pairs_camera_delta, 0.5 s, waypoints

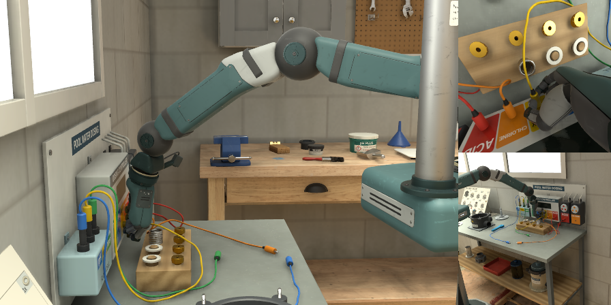R -236 168 1270, -54 47 70, 16 87 -46, 0, tips 20 37 105, 19 59 108, 6 45 63. Base. Camera 463, 0 -99 -17

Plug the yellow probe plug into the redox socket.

position x=+2 y=-1 z=-2 rotation rx=+0.2 ry=+2.9 rz=+5.9 thumb thumb_x=+2 thumb_y=+25 thumb_z=-17 index index_x=+6 index_y=-28 index_z=-23 middle middle_x=+0 middle_y=+0 middle_z=+1 | base forward=+0 left=+0 turn_left=+0.1
